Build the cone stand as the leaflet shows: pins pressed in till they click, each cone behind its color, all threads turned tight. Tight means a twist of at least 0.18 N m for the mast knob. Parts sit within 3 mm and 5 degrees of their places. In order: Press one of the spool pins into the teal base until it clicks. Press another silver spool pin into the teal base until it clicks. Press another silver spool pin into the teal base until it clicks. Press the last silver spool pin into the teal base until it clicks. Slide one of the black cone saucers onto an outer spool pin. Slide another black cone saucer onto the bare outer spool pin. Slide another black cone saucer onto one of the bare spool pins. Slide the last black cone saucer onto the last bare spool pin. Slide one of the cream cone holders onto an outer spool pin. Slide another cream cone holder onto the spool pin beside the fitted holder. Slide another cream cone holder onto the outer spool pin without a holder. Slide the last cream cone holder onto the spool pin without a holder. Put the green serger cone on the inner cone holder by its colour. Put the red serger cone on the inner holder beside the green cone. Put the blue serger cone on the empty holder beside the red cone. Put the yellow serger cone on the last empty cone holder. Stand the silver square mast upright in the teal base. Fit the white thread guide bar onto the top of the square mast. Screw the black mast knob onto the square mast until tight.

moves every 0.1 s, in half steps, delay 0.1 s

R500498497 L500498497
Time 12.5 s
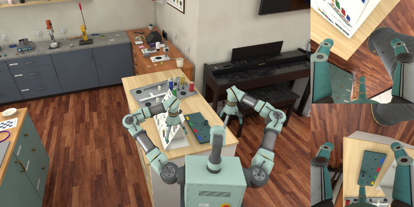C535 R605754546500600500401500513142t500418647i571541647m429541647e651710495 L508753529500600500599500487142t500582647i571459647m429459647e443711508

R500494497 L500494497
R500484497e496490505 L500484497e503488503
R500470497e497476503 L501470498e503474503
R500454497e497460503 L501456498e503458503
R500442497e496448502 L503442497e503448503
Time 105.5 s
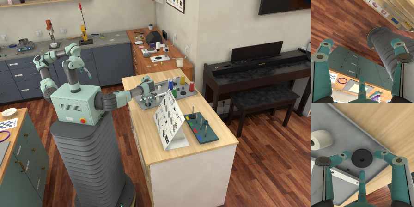C535 R463801688499600500411499454065t500460646i535520646m465520647e469717621 L331713673500600500596500471142t500582647i571459647m429459647e264671663

Rt500504500i496498500m504498500 L500498497
Rt500504500m504498500
Rt500504500i496498500m504497500
Rt500504500
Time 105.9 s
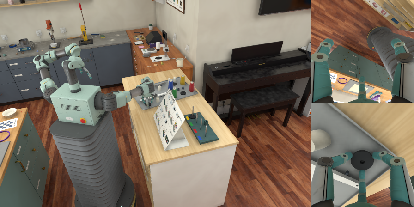C535 R463803688499600500411499454056t500464646i531518646m468519646e468719621 L331713673500600500596500471142t500582647i571459647m429459647e264671663

Rt500499500i501500500m504498500
R501498496t500503499i496498499m504498499
R501480496t500507498i491495497m509495497
R501456496t500511497i487492496m513493496
R501418493
R502392488t500509498
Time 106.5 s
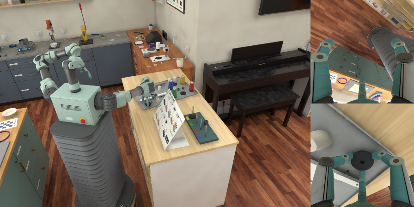C535 R463801688499600500411499454052t500466646i530517646m470518646e469718621 L331713673500600500596500471142t500582647i571459647m429459647e264672663

R505372481
R509364474i488494497m511493497
R514364465500500500500
R517366454
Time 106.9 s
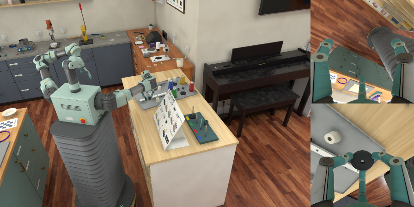C535 R464783686500600500411500454052t500466646i530517646m470517646e474706617 L331713673500600500596500471142t500582647i571459647m429459647e264671663

R522370445
R524374437
R527380429
R531384422
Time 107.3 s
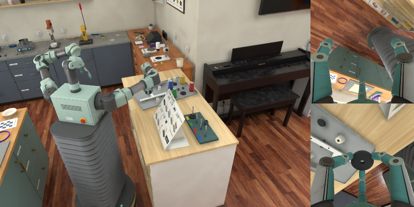C535 R468762678500600501411500454052t500467646i529517646m470517646e480694608 L331713673500600500596500471142t500582647i571459647m429459647e264671663

R532388417
R534392414
R533396416
R532402420
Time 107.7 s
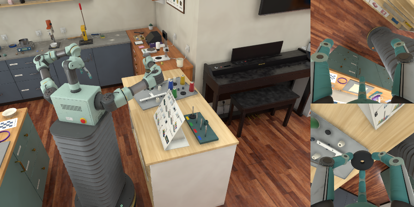C535 R473744666500600501411500454052t500467646i529517646m470517646e486684596 L331713673500600500596500471142t500582647i571459647m429459647e264671663

R525418432
R518438447i489492496
R510460466
hold
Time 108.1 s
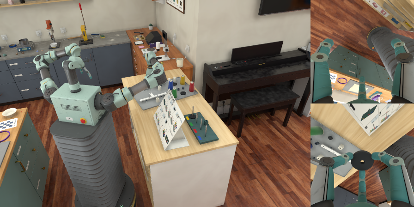C535 R478730655500600501411500454052t500466646i529517646m470517646e489678585 L331713673500600500596500471142t500582647i571459647m429459647e264671663

hold
hold
hold
hold
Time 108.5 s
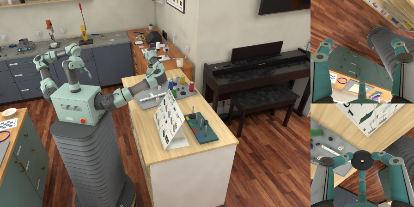C535 R478728653500600500411500454052t500466646i530517646m470517646e489677583 L331713673500600500596500471142t500582647i571459647m429459647e264672663

hold
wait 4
B499500501
R496496499 B494498505
B488496511
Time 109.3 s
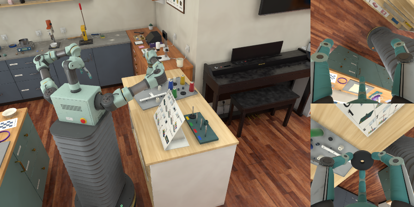C535 R478728653500600500412500453052t500466646i530517646m470517646e489677583 L331713673500600500596500472142t500582647i571459647m429459647e264671663

B481493516
B475491521
B468489526
B463487532
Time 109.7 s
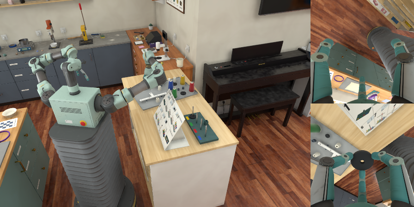C535 R472728649500600500415500448052t500466646i530517646m470517646e488677580 L324713659500600500598500478142t500582647i571459647m429459647e257671645

B458485536
B453483540
R501500498 B449481544
B445479548
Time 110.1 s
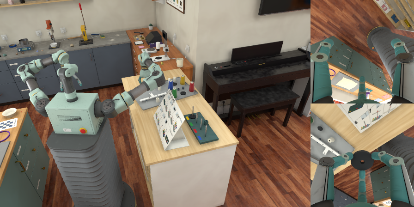C535 R464728643500600500421500439052t500466646i530517646m470517646e487677577 L316713638500600500599500488142t500582647i571459647m429459647e252671621

B441478551
B438477554
B436476556
B434475557
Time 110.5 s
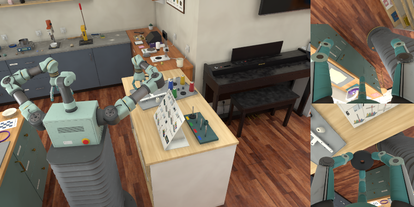C535 R452728632500600500431500428052t500466646i530517646m470517646e486677570 L307713604500600500600500504142t500582647i571459647m429459647e246671578

Ri488494497 B432474558
B432473559
B432474559
B433474558
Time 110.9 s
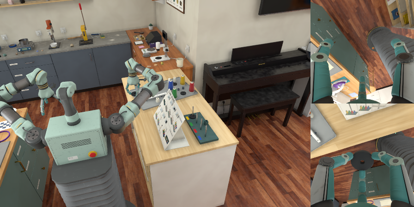C535 R442728617500600500445500417052t500466646i529517646m470517646e486677563 L303713564500600500598500521142t500582647i571459647m429459647e249672529

R501498498 B434475557
B436476555
B439477553
B442478551
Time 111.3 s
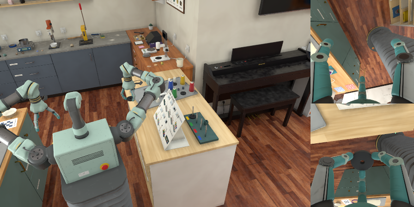C535 R434728602500600500460500408052t500466646i529517646m470517646e486677556 L307713525500600500593500538142t500582647i571459647m429459647e259672481

B445479548
B449481544
B453483540
B458485535
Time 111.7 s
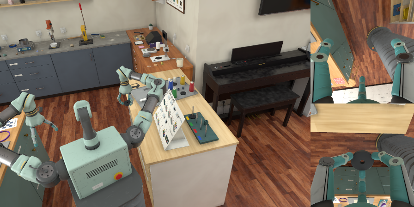C535 R430728588500600500473500404052t500466646i529517646m470517646e488677550 L315713495500600500586500550142t500582647i571459647m429459647e274672443

B464487531
B470489526
B476491521
B482494516
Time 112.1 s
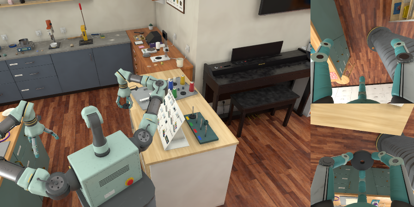C535 R429728579500600500482500402052t500466646i529517646m470517646e490677546 L323713476500600500582500558142t500582647i571459647m429459647e288672419

B488496510
B494498504
Ri489493496 B497498502
B496496502
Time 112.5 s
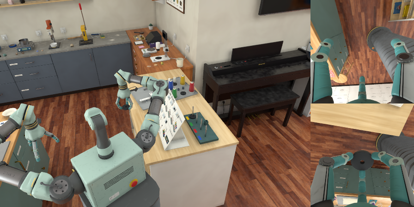C535 R429728577500600500485500401052t500466646i529517646m470517646e491677545 L325713471500600500580500560142t500582647i571459647m429459647e293672411

B492492504
B487488506
B483484507
B479480509
